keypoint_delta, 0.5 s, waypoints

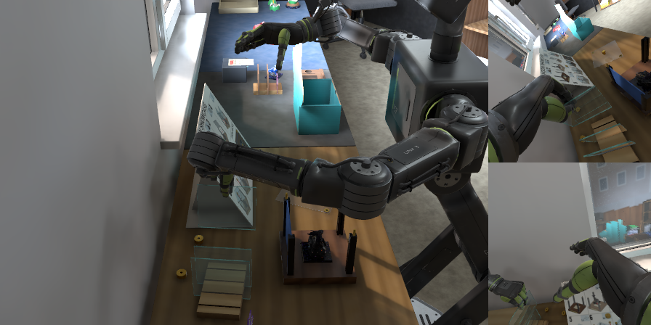R 27 477 1236, -50 47 -72, -86 -35 37, 96, tips 15 -12 123, 21 106 124, 4 106 125, -13 107 122, -28 104 102. L -57 692 950, 0 99 11, -8 11 -99, 0, tips 15 -42 123, 22 -53 125, 6 -54 124, -10 -42 56, -22 -42 52. Camera 1754, -1 54 84, 100 2 0

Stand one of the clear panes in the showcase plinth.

R501500500500499500500499500 L591441543501501497501500506t506464478i497520489m498520488r500501500l500500500
